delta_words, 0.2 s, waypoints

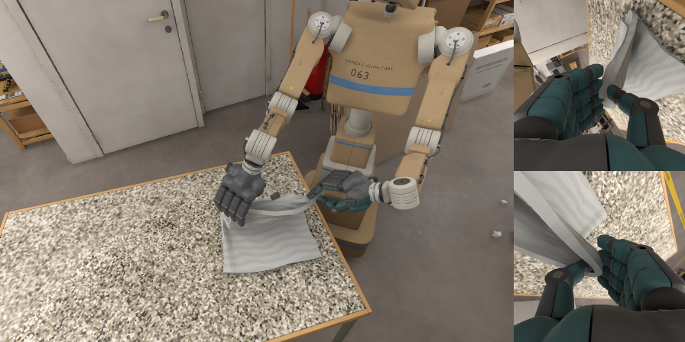R -99 820 571, -36 91 -23, -49 -39 -78, 0, tips 0 -19 181, 43 7 184, 14 7 184, -14 7 184, -43 7 184. L 192 803 635, -76 49 43, 24 82 -51, 1, tips 0 24 179, 43 -3 183, 14 -3 183, -14 -3 183, -43 -3 183. Camera 1049, -2 74 68, 100 3 0

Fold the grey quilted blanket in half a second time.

R up 50 near 10 tipnear 3 cw 3t500513495i500493497m500493497r500493497l500494497 L up 50 near 20 tipnear 6 tipleft 2 close 1t500497499i500502499m500502499r500502499l500502499
